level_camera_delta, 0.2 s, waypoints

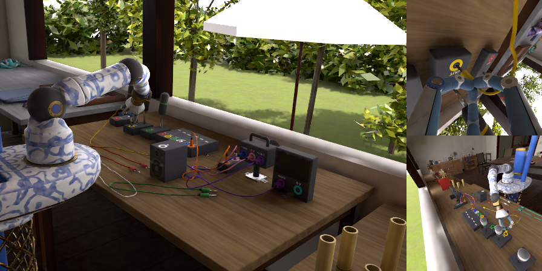R -332 522 1903, -31 65 69, -28 -76 58, 1, tips 0 -9 130, 8 2 134, -8 2 134. Base. Camera 1376, 1 31 95, 100 -5 0

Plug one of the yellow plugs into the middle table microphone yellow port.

R500505499500500500499t500504498i486495489m514495489
